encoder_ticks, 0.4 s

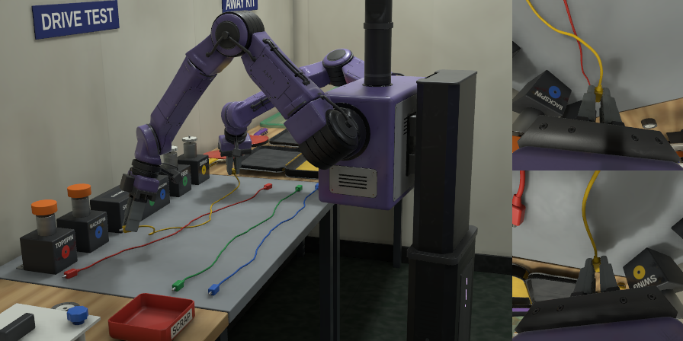R joints 109 39 51 86 -77 -78 118, 624 -308 50, 28 -31 -91, 73 68 0, 14. L joints 142 0 -1 104 -22 -36 90, 542 312 77, 19 29 -94, -82 57 1, 14. Torso joints 690. Base. Camera -477 1552 622, 46 -85 -26, -88 -47 -3
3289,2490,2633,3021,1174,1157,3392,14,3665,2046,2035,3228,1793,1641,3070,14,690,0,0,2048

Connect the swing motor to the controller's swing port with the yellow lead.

3284,2570,2687,3065,1120,1221,3130,0,3655,2038,2127,3208,1737,1656,2972,0,691,0,0,2048
